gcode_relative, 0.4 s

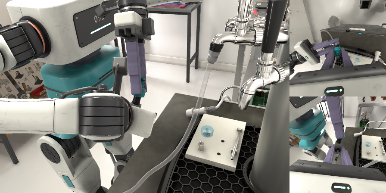R 365 -194 1054, -32 74 -59, 95 22 -23, 26. L 370 -160 1110, 24 -40 -89, -20 87 -44, 31. Base. Camera 652 -597 1417, -44 72 -54, 87 48 -7

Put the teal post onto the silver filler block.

T1 G91 G1 X0.0 Y-0.2 Z0.4 A0.0 B0.0 C0.0 S0.0
T2 G91 G1 X-1.2 Y-4.0 Z-9.1 A0.0 B0.0 C0.0 S20.6
